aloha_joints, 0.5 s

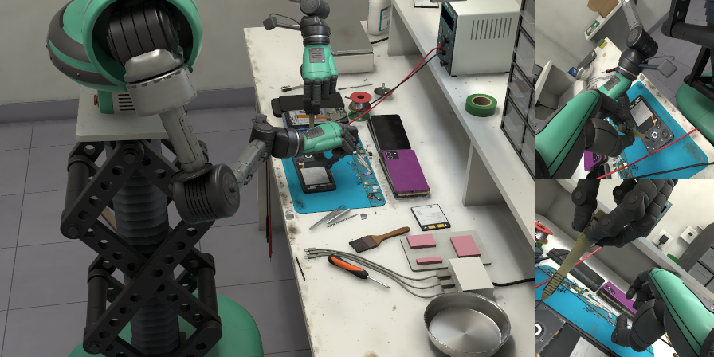R joints 18 20 -73 93 122 55 -87, 429 51 816, 61 12 -79, 77 16 62, 16, tips 17 25 106, 17 68 107, 6 44 74, -10 41 66, -21 39 60. L joints 52 62 -75 108 103 -53 -66, 364 143 892, 1 -6 -100, 10 99 -6, 5, tips 15 -36 124, 24 -56 125, 6 -58 125, -10 -42 57, -21 -41 52. Torso joints 343. Base. Camera 75 -1509 1888, 9 81 -58, 99 -12 -1
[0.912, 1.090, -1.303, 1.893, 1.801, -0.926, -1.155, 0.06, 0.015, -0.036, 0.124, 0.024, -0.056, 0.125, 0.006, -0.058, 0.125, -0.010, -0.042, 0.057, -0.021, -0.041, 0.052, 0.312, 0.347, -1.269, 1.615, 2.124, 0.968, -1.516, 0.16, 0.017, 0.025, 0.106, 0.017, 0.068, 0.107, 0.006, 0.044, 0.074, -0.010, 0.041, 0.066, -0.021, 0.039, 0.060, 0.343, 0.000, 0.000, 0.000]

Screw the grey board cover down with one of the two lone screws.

[0.913, 1.086, -1.303, 1.890, 1.799, -0.928, -1.153, 0.00, 0.015, -0.044, 0.122, 0.023, -0.052, 0.123, 0.006, -0.054, 0.124, -0.011, -0.043, 0.057, -0.021, -0.041, 0.051, 0.312, 0.347, -1.269, 1.615, 2.124, 0.968, -1.516, 0.16, 0.017, 0.025, 0.107, 0.017, 0.068, 0.108, 0.006, 0.044, 0.074, -0.010, 0.041, 0.066, -0.021, 0.039, 0.060, 0.343, 0.000, 0.000, 0.000]
